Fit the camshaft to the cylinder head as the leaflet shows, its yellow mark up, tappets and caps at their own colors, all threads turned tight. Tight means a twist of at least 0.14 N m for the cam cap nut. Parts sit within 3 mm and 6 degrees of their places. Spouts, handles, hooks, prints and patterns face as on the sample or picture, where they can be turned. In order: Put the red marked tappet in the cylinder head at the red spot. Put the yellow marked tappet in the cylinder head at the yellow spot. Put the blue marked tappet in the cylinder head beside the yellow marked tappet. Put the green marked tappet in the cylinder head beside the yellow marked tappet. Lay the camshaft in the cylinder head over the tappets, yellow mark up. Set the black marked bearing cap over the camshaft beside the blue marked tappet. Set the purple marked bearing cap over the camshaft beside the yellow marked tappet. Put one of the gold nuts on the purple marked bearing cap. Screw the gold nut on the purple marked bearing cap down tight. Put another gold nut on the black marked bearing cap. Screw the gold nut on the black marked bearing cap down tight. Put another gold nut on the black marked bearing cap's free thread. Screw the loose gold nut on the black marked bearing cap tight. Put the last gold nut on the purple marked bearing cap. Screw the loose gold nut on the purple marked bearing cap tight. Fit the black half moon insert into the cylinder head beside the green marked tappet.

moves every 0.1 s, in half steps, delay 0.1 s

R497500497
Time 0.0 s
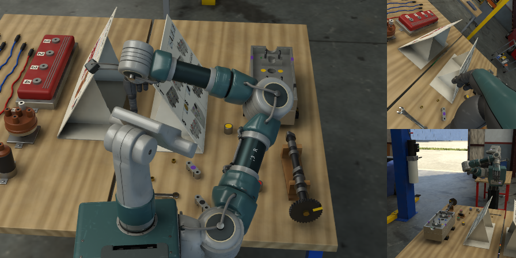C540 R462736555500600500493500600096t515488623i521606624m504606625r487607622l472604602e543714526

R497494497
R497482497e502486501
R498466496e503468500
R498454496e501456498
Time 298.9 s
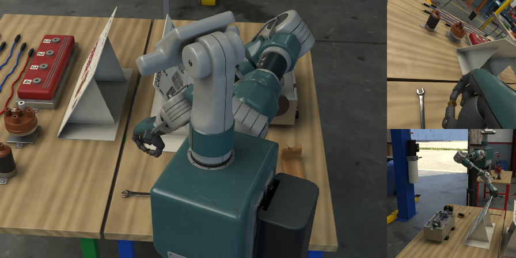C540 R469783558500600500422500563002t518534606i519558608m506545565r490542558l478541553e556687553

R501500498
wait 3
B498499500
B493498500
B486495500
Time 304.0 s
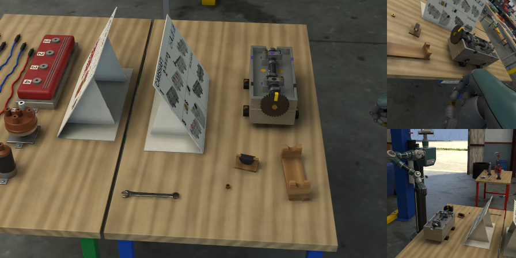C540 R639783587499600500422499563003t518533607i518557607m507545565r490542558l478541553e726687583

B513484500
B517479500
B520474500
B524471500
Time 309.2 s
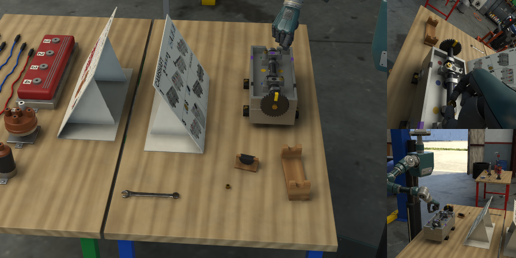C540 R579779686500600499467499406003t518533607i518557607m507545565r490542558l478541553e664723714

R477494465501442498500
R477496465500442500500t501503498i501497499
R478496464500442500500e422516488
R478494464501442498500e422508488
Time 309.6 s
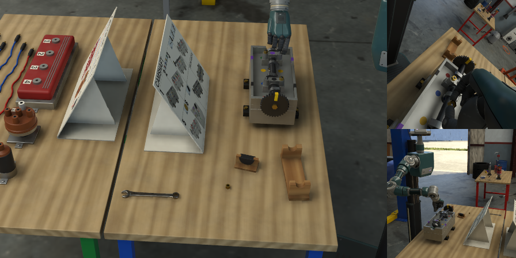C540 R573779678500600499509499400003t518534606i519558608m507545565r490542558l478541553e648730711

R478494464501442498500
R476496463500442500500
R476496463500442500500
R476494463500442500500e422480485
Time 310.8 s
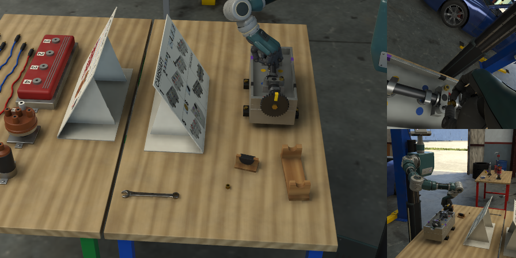C540 R560781659500600500595500467003t519534606i519558608m507545565r490542558l478541553e605716700

R501518496e495498496
R503508497e498500499
hold
hold
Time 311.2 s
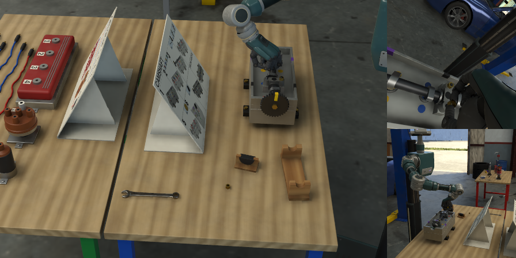C540 R560784659500600500595500468003t519534606i519558608m507545565r490542558l478541553e604716699

hold
Rt500502499i500496497
hold
R502504494
R504512493
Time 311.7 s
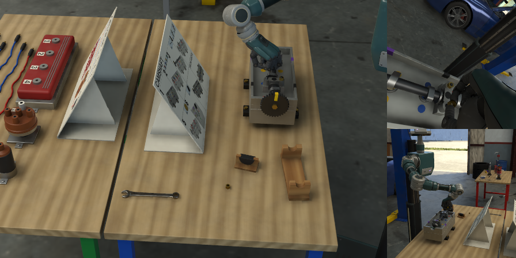C540 R560784659500600500595500468003t519534606i518558607m507545565r490542558l478541553e604716699

R504518488
R506518487
R506514489
R505510491
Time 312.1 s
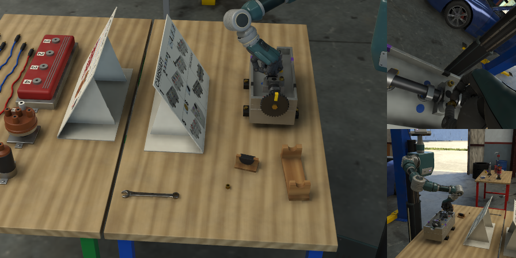C540 R561788657500600500595500468003t519534606i518558607m507545565r490542558l478541553e604718698

R505508491
R505506491
hold
hold
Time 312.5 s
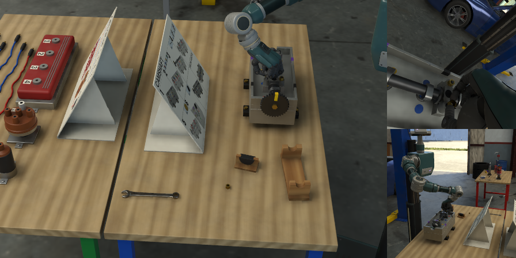C540 R561789656500600500595500468003t519534606i518558607m507545565r490542558l478541553e604719698

R501502498
R500506500
R500506500
R500506497
hold
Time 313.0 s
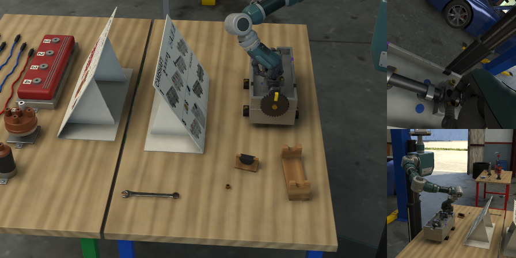C540 R561790656500600500595500468003t519534606i518558607m507545565r490542558l478541553e604720698

hold
R501500498500504500500
R500500497500528500500
R500500497500558500500
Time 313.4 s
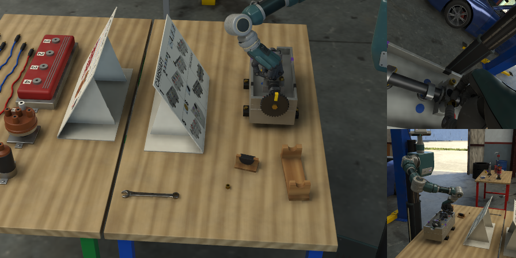C540 R561791656500600500594500465003t519534606i518558607m507545565r490542558l478541553e605720698

R500500497499580502500e547506531
R500500497500590503500
R500500497502594501500
R500500497500596500500
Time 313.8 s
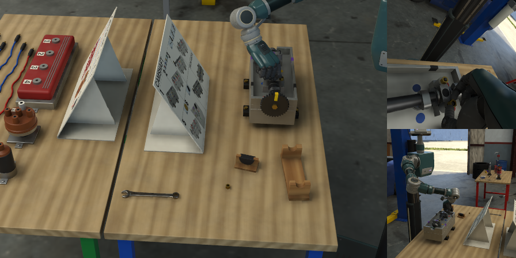C540 R561791656500600500559500419003t519534606i518558607m507545565r490542558l478541553e617722705

R500500497499596502500e576498536
R500500497499594502500
R500500497499586502500
R500500497500572500500t499502499i501497499
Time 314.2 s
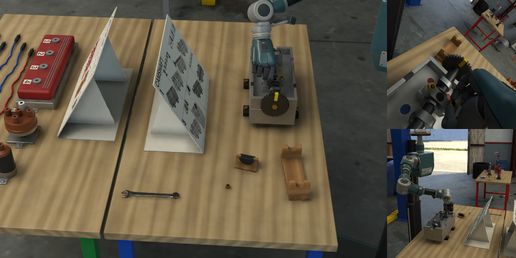C540 R560791657500600500494500400003t519534606i518558607m507545565r490542558l478541553e633721712

R500500497500542500500t500501500i500499500
R501500496500516500500t500499500i500501500
Rt500498500
R501500496t500498500i499502500
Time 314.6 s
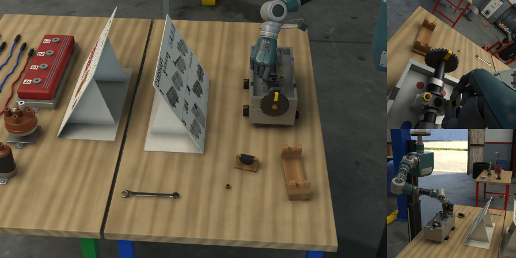C540 R560791657500600500468500405004t519533606i518558607m507545565r490542558l478541553e637721713

Rt500497500i499503500
Rt500495501i499506500m500500501r500499501l500500501
Rt499495500m500499505r500500503
Rt499498500m500499507r500500504l501497503
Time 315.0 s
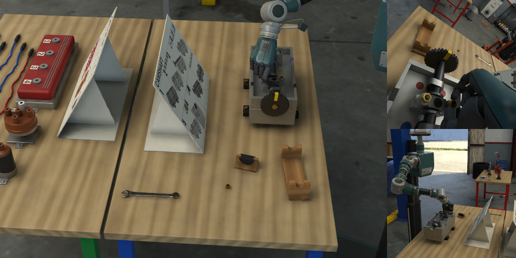C540 R560791656500600500468500405011t519528607i518563607m507545565r490542558l478541553e637721713

Ri500502500m500499507r500499503l501498504
Rr500499502
Rt500501500m500500503r499500502l500500502
Rr500500502l500500502
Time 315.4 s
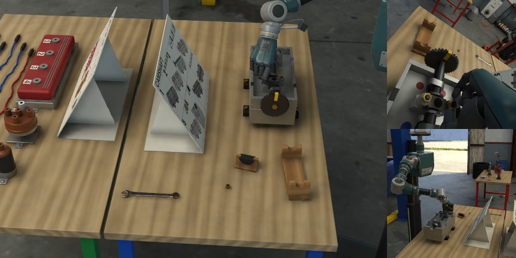C540 R560791656500600500468500405012t518527607i518566607m507543574r490541563l479539557e637721713

Rr500500502
Rr500500502l500500502
Rr500500502
hold
R503500497r500499501
R517502495
R531502497
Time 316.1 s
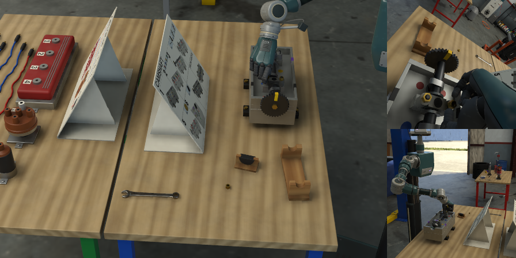C540 R560791656500600500468500405012t518528607i518566607m507543574r490541566l478539560e638721713

R534502512
R525500526
R504500521
R483498505e487496500
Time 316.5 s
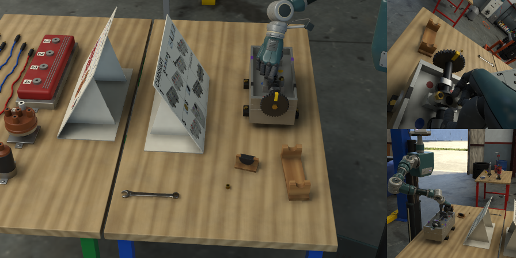C540 R566791660500600500468500405012t518528607i518566607m507543574r490540566l478539560e643719715

R476498491
R477498487502500501500i500500501
R478498495i499500501
R478498505
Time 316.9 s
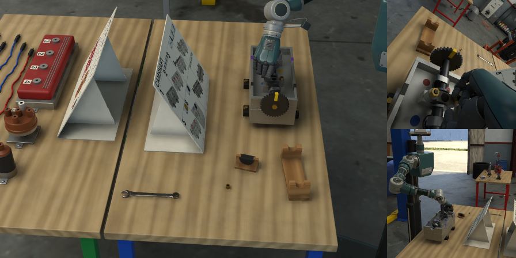C540 R562791659500600500468500405012t518528607i518566608m507543574r490540566l478539560e638720714

R483500515
R489500520
R490500518i500498499
R484498507i500498499
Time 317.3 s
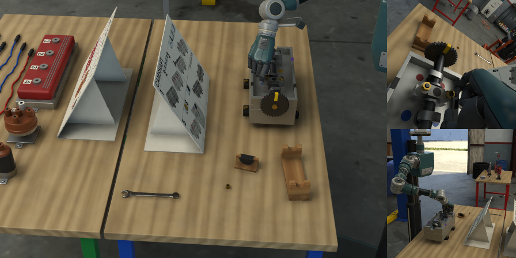C540 R559791662500600500468500405012t518528607i517567608m507543574r490540566l478539560e637720713

R475498467
R475498433i500499500
R496500442i500501500
R515500476i500501500
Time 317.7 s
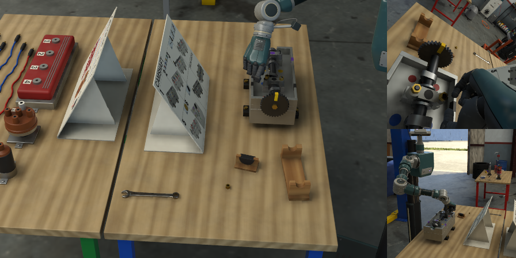C540 R554791655500600500468500405011t518528607i517565608m507543574r490540566l478539560e631722711

R527500502
R525500507
R524500502
R523500491e513492506
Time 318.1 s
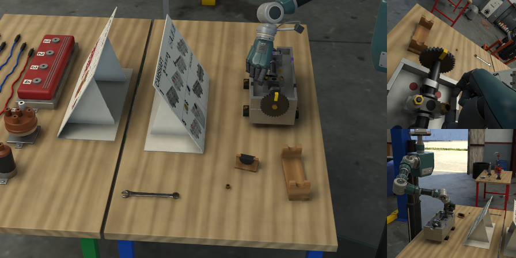C540 R558791655500600500468500405012t516528607i517566608m507543574r490540566l478539560e635721713

R519500480
R515498476t502501499
R514498473
R517498483
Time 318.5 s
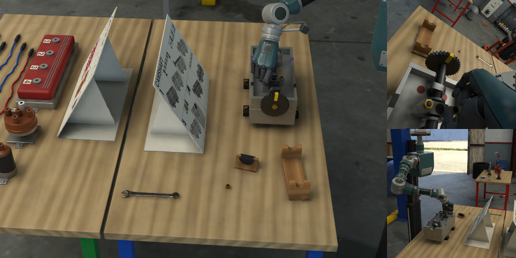C540 R562791653500600500468500405013t518527607i517566608m507543574r490540566l478539560e636721713

R524500525
R526500563
R510500554t499500500
R488498518
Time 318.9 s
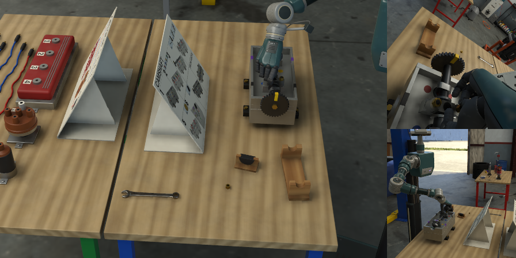C540 R566791660500600500468500405012t518528606i517566608m507543574r490540566l478539560e643719715

R476498491
R477498487
R478498495
R478500505
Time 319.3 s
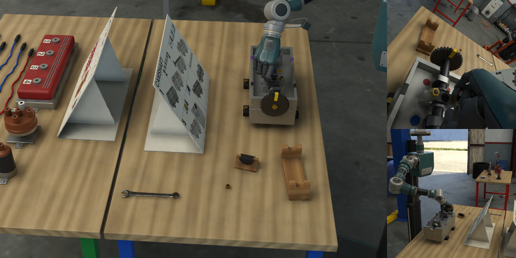C540 R562791659500600500468500405012t517528606i518567608m507543574r490540566l478539560e639720714

R483500512
R490500518i500498500
R490498518i500497500
R484498507
